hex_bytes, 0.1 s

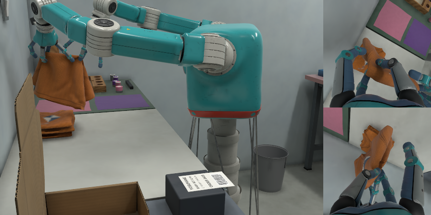R -300 198 1343, -43 89 -14, 0 -16 -99, 0, tips 0 2 122, 75 0 122, 0 11 128, -75 0 122. L -428 197 1319, -19 86 47, 7 -46 88, 4, tips 0 4 121, 40 0 123, 0 -13 122, -96 0 108. Base. Camera 484, 0 28 96, 100 0 0

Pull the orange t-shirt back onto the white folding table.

8707CD7B0810813800FFF80080080080080080080080080080080080077A8447F58297E87FDFFF800800800800800800800800800800800800800800800
